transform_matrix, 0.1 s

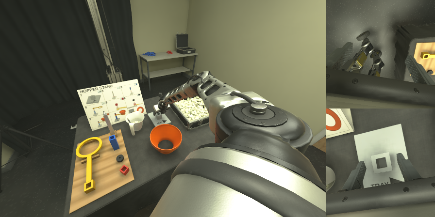R 516 -568 71, 46 -21 -86, -42 -91 0, 65. L 303 274 306, 0 0 -100, 75 -66 0, 110. Base. Camera 93 -69 617, 48 -63 -61, -80 -61 0
right matrix: 0.782 -0.424 0.457 0.516 -0.366 -0.906 -0.213 -0.568 0.504 -0.001 -0.864 0.071; gripper: 0.065
left matrix: 0.656 0.755 0.001 0.303 0.755 -0.656 0.001 0.274 0.001 0.000 -1.000 0.306; gripper: 0.110
base: 0.000 0.000 0.000

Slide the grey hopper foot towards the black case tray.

right matrix: 0.782 -0.424 0.458 0.523 -0.365 -0.906 -0.215 -0.572 0.506 0.000 -0.863 0.046
